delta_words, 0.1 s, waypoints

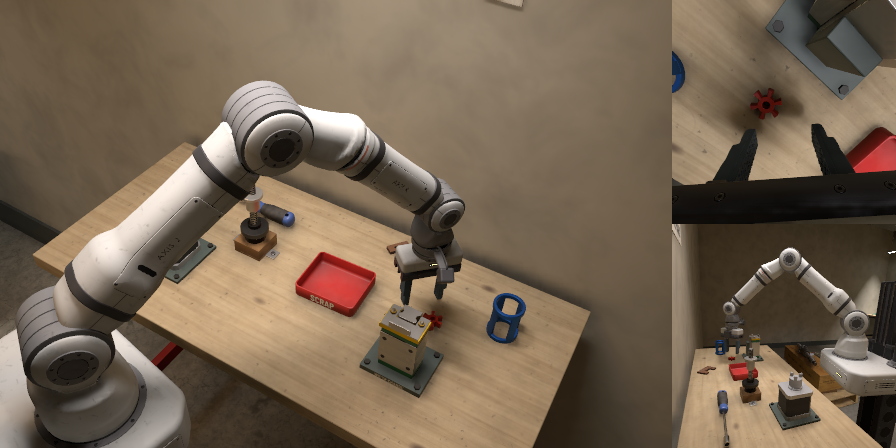R 182 949 840, -1 100 1, -97 -1 -25, 55. Base. Camera 1012, 1 68 74, 100 -2 0

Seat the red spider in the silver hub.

R right 25 down 17 near 7 ccw 5 tipright 1 B499500500
